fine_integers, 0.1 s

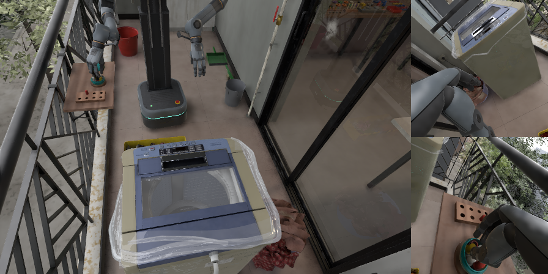R 500 -407 892, 6 -4 -100, 81 -59 7, 17, tips 16 30 123, 25 64 125, 6 63 124, -13 41 65. L 620 116 946, 0 0 -100, -100 0 0, 96, tips 17 13 122, 29 -106 123, 6 -107 125, -18 -107 121. Base. Camera 1742 -236 1770, -58 25 -77, 29 95 9
50032,-40745,89240,27439,14005,565,1653,1624,3038,12312,2501,6362,12472,560,6319,12425,-1318,4070,6508,62000,11585,94596,-22223,22205,8,9600,1686,1265,12196,2906,-10597,12349,560,-10689,12460,-1799,-10703,12099,0,0,0

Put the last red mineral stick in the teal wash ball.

51843,-42175,90182,27320,14247,581,1625,1633,2993,12317,2470,6329,12471,560,6295,12423,-1325,4002,6699,61998,11587,94594,-22222,22205,6,9600,1686,1264,12196,2906,-10597,12349,560,-10688,12460,-1799,-10704,12098,-2,0,-1
